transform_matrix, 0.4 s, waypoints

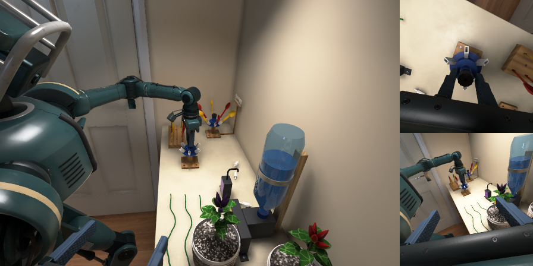R 239 -285 319, 51 83 -24, 85 -52 2, 110. L 499 221 126, 0 0 -100, 4 100 0, 36. Base. Camera 277 -488 619, 30 80 -52, 94 -33 4
right matrix: 0.111 0.854 0.508 0.239 0.218 -0.520 0.826 -0.285 0.970 0.019 -0.244 0.319; gripper: 0.110
left matrix: -0.999 0.043 -0.002 0.499 0.043 0.999 0.003 0.221 0.003 0.003 -1.000 0.126; gripper: 0.036
base: 0.000 0.000 0.000

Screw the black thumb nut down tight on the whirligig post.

right matrix: 0.111 0.855 0.507 0.239 0.218 -0.519 0.826 -0.285 0.970 0.019 -0.244 0.318
left matrix: -0.618 -0.786 0.005 0.499 -0.786 0.618 0.001 0.220 -0.004 -0.003 -1.000 0.126
